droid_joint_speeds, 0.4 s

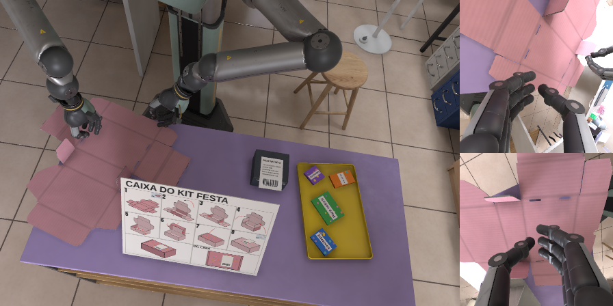R joints 98 12 -113 82 -70 10 -20, 566 -47 937, 1 1 -100, -100 -1 -1, 4, tips 0 -12 145, 23 9 146, 0 10 147, -23 9 146. L joints 101 61 -124 136 -35 -20 -92, 424 130 953, 31 -45 -84, 37 -76 54, 4, tips 0 12 145, 23 -10 147, 0 -10 146, -23 -10 147. Torso joints 785. Base. Camera 907 505 1899, -44 -10 -89, -41 91 10

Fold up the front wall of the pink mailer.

[0.00, 0.00, 0.00, -0.01, 0.00, 0.00, 0.00, 0.97, 0.000, 0.000, 0.000, 0.000, 0.000, 0.000, 0.000, 0.000, 0.000, 0.000, 0.000, 0.000, 0.00, 0.00, 0.00, 0.00, 0.00, 0.00, 0.00, 0.97, 0.000, 0.000, 0.000, 0.000, 0.000, 0.000, 0.000, 0.000, 0.000, 0.000, 0.000, 0.000, 0.000, 0.000, 0.002, 0.000]
